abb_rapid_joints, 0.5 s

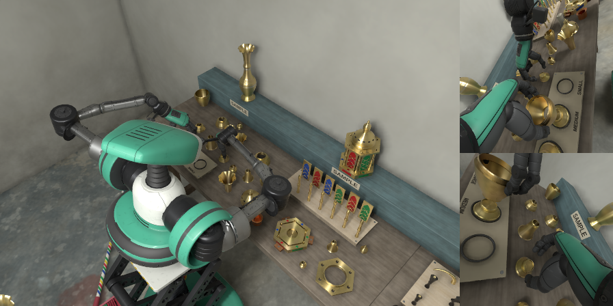R joints 90 6 -87 88 62 -58 27, 475 194 51, 1 0 -100, 52 85 0, 48, tips 15 15 124, 23 78 125, 6 78 125, -10 40 66, -21 39 59. L joints 70 113 -63 130 120 -49 -40, 376 336 121, 4 2 -100, -66 75 -1, 61, tips 15 -7 124, 24 -84 125, 6 -84 125, -10 -42 56, -22 -41 51. Torso joints 189. Base. Camera -198 -687 1208, 43 53 -73, 73 -68 -7
T_ROB_R: MoveAbsJ [89.5,5.9,-87.1,87.6,61.9,-57.5,27.3], vmax, fine, tool0;
T_ROB_R: g_MoveTo 47.9;
T_ROB_R: Set_thumb [15.1,15.3,123.8];
T_ROB_R: Set_index [23.3,78.3,125.3];
T_ROB_R: Set_middle [6.3,78.0,125.5];
T_ROB_R: Set_ring [-9.7,40.0,65.5];
T_ROB_R: Set_little [-21.4,39.1,59.3];
T_ROB_L: MoveAbsJ [70.4,113.0,-62.8,129.8,119.6,-49.0,-40.2], vmax, fine, tool0;
T_ROB_L: g_MoveTo 61.3;
T_ROB_L: Set_thumb [15.4,-7.4,124.3];
T_ROB_L: Set_index [23.5,-83.6,125.5];
T_ROB_L: Set_middle [5.8,-83.9,125.1];
T_ROB_L: Set_ring [-10.4,-42.1,56.3];
T_ROB_L: Set_little [-21.9,-41.3,50.9];
Set_torso [189.5];
Set_base [0.0,0.0,0.0];

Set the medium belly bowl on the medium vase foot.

T_ROB_R: MoveAbsJ [89.6,6.0,-87.0,87.6,62.0,-57.6,27.3], vmax, fine, tool0;
T_ROB_R: g_MoveTo 47.7;
T_ROB_R: Set_thumb [15.2,14.8,123.8];
T_ROB_R: Set_index [23.2,78.4,125.0];
T_ROB_R: Set_middle [6.2,77.8,124.6];
T_ROB_R: Set_ring [-9.7,40.1,65.7];
T_ROB_R: Set_little [-21.2,39.1,59.3];
T_ROB_L: MoveAbsJ [69.4,112.5,-64.3,130.3,118.8,-47.3,-40.7], vmax, fine, tool0;
T_ROB_L: g_MoveTo 46.8;
T_ROB_L: Set_thumb [16.1,-21.0,123.5];
T_ROB_L: Set_index [22.8,-76.3,125.1];
T_ROB_L: Set_middle [5.9,-76.5,124.0];
T_ROB_L: Set_ring [-10.6,-42.3,56.0];
T_ROB_L: Set_little [-21.5,-41.3,50.8];
Set_base [-0.1,0.0,0.0];
